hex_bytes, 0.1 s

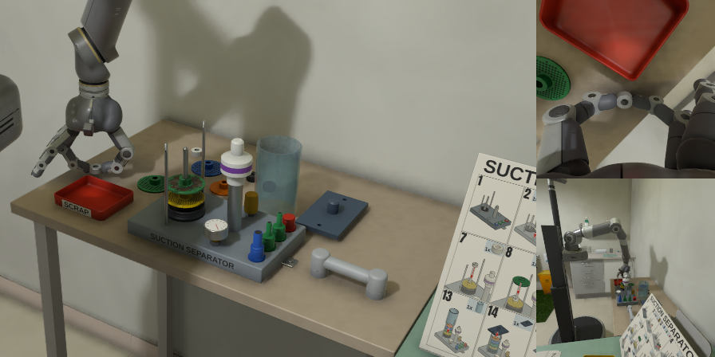R -322 765 1431, -4 100 -1, -100 -4 -2, 21, tips 0 -25 158, 30 113 166, 0 19 160, -30 113 166. Base. Camera 782, 3 47 88, 100 -6 0

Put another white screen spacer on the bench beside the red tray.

7FD7FF833800800800F58800800800800800800800800800800800800800800800
